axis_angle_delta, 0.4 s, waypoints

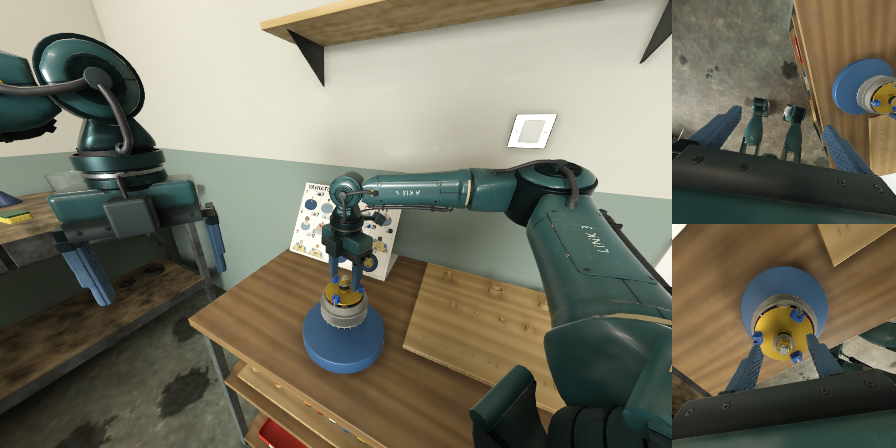R 460 -271 182, 0 2 -100, -98 -21 -1, 60. L 416 24 332, 0 0 -100, 0 -100 0, 110. Base. Head -30 25. Camera 109 -46 512, 79 -45 -42, -50 -87 0

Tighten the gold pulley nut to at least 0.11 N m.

right position: -0.8 0.1 5.1; rotation: 0.20 0.50 0.84 0.1
left position: 0.0 0.0 0.0
base: 0.0 0.0 0.0
head: 0.1 0.0
